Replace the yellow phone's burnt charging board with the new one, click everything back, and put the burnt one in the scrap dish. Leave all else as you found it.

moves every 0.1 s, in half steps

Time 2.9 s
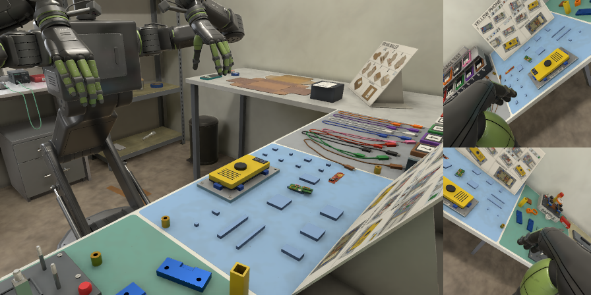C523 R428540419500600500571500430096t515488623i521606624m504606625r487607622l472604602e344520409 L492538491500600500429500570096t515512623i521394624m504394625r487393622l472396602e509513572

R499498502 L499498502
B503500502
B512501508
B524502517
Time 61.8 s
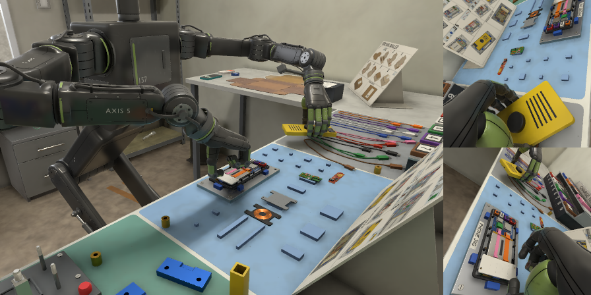C523 R507584413511599502581490558019t517523606i517571608m506544574r490540566l479539560e412531372 L570584488498600501496499600067t514492624i522410625m505410626r488409622l473415609e537533576

R487500516500466509500
R487504516500470509500e524500502
R490510510501480507500e520500502
R495514504500490504500
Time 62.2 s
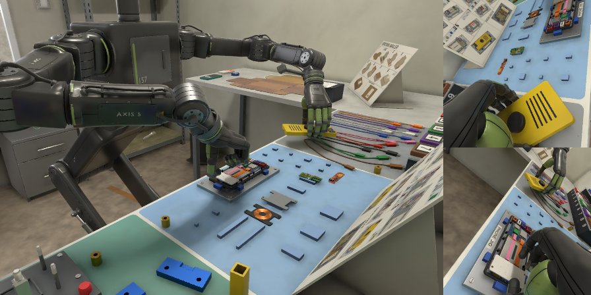C523 R505586416504600504567494574019t517523606i517571608m506544574r490540566l479539560e416531372 L570584488498600501496499600067t514492624i522410625m505410626r488409622l473415609e537533576

R496510503
hold
hold
R498508499
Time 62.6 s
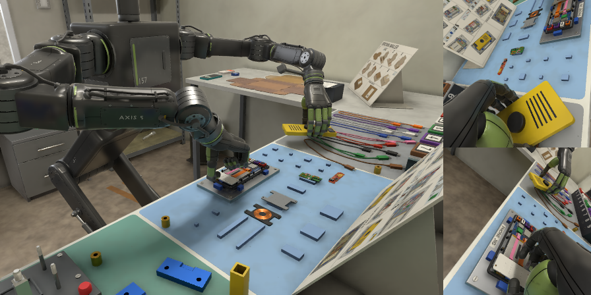C523 R504587416503600504566495575019t517523606i517571608m506544574r490540566l479539560e417532373 L570584488498600501496499600067t514492624i522410625m505410626r488409622l473415609e537533576

R500518500501500498500
R500520500
R497514501
R497506501
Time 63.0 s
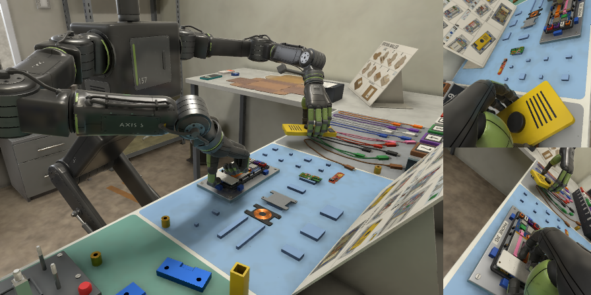C523 R505591416504600505566494575019t517523606i517570607m506544574r490540566l479539560e417533373 L570584488498600501496499600067t514492624i522410625m505410626r488409622l473415609e537533576

hold
hold
Rt501505500i501496501 Lt506439475m499521496r501510500
hold
R497502501i500496501
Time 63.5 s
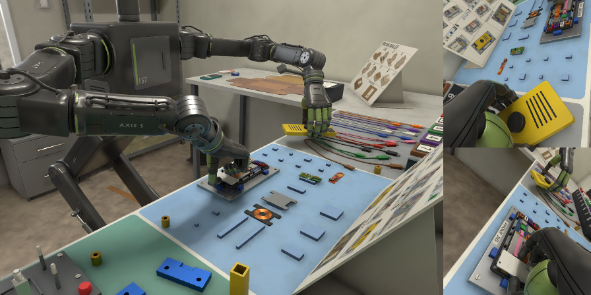C523 R505591416504600505566494575014t517526606i518568607m506544574r490540566l479539560e417534373 L570584488498600501496499600067t515492624i522410625m504410626r488409622l473415609e537533576

Rt500498500i500496501
Rt500497500i500498501
Rt500503499i500496499m500500499r500500499l500500499
Rt500506498i501495498m500500497r500500497l501500497
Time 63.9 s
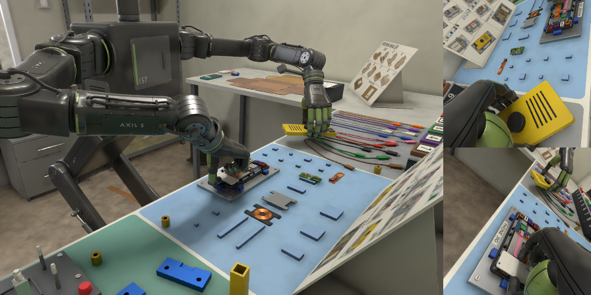C523 R505591416504600505566494575014t517526606i518565607m506544574r490540565l478539559e417534373 L570584488498600501496499600067t515492624i522410625m504410626r488409622l473415609e537533576

Rt500503499i500498499
Rt500505499i500496499m500500497r500500497
Rm500500497r500501498l500501498
Ri501495499
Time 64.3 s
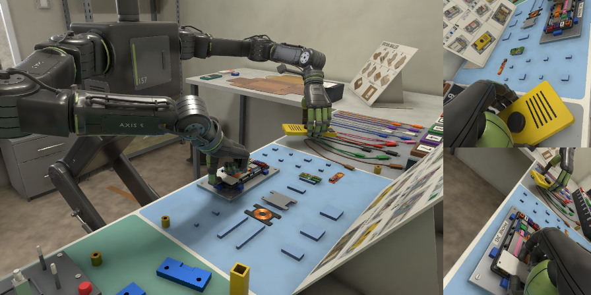C523 R505591416504600505566494575013t517527606i517566607m506544570r490540562l479540556e417534373 L570584488498600501496499600067t515492624i522410625m504410626r488409622l473415609e537533576

Rr500501499
hold
R497500501
R497496501
R497494501t501505498i501493498m500500499r500500499
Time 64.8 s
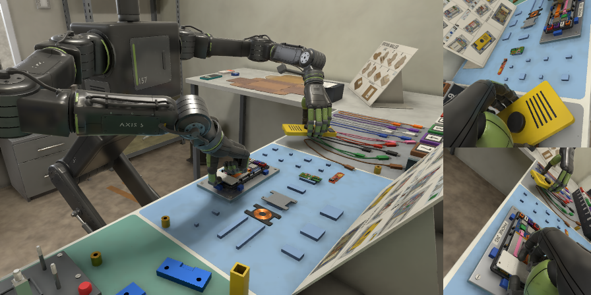C523 R505591416504600504566494575012t517527607i518566607m506544569r490541561l479540555e417533373 L570584488498600501496499600067t515492624i522410625m504410626r488409622l473415609e537533576

R497492501t501506498i501492498l500500499
R497488501
R497486501
R498486499t500503499i501495497
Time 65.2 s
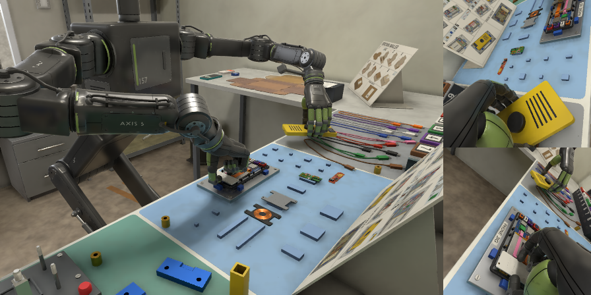C523 R505590416503600504566494575011t517528607i517565609m506544568r490541560l479540555e417533373 L571584488498600501496499600067t515492624i522410625m504410626r488409622l473415609e537533576

R498482499
R498480499m500500501r500500501l500500501
R497490501 Lt507439475i498539493r500510500
R499494502
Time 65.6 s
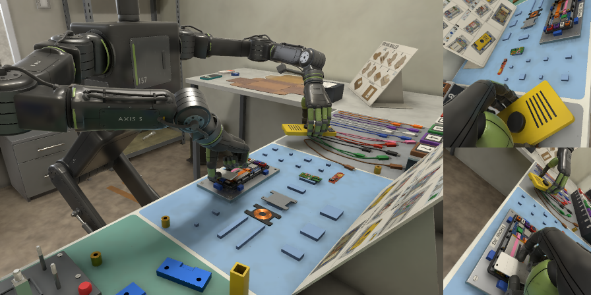C523 R504587416504600504566494575012t517527607i518565608m506544569r490541561l478540555e417532373 L570584488498600501496499600067t516492624i520410625m504410625r488410622l473415609e537533576

Rt501505497i501495498
hold
Rt501507496i501493497m500500499r499500499l501500499
hold
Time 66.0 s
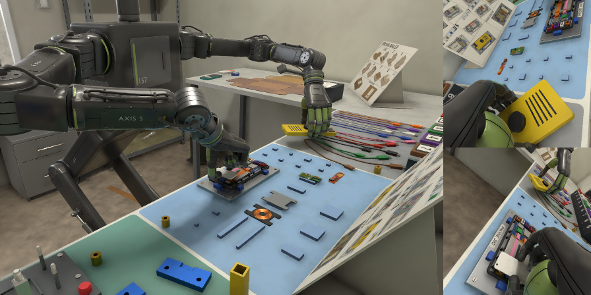C523 R504587416504600504566494575012t518527607i518565608m506544568r490541561l479540555e417532373 L570584488498600501496499600067t518492624i520410625m503410625r487411622l473415609e537533576

R504494500t500508496i501492497m500500498r500501498
R516484500499500502500m500501498r500501498l500501498 Lt502439475m502520496
R539480499499500506500t500509495i501491496m500500497r500501498
R569484500499500511500t501509496m500500497r500501498l500501498e583490516
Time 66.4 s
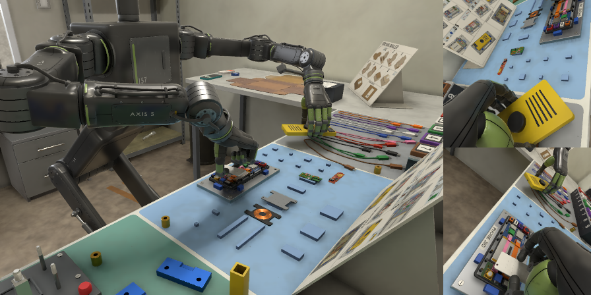C523 R511585416501600504566496575012t517527607i517565608m506544565r490542559l478541553e422532373 L570584488498600501496499600067t517492624i520410625m504410625r487410622l473415609e537533576

R591490501498500512500t501508496i502492496m500501497r500501498l500501498e602492527
R598494500498502512500r500501498e609496538
R599500498498502512500e614496550
R599500498496502511500i501493497 Lt502439476
